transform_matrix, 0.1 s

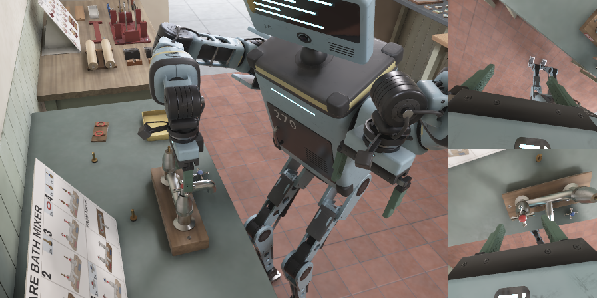R 520 0 217, 0 0 -100, -34 -94 0, 76. L 339 351 342, 0 0 -100, 0 -100 0, 110. Base. Camera 900 587 850, -51 -60 -62, -79 62 5
right matrix: 0.941 -0.340 -0.003 0.520 -0.340 -0.941 0.001 0.000 -0.003 0.000 -1.000 0.217; gripper: 0.076
left matrix: 1.000 0.000 0.000 0.339 0.000 -1.000 0.001 0.351 0.000 -0.001 -1.000 0.342; gripper: 0.110
base: 0.000 0.000 0.000

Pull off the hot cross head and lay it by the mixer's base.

right matrix: 0.941 -0.339 -0.003 0.520 -0.339 -0.941 0.003 0.000 -0.004 -0.001 -1.000 0.204
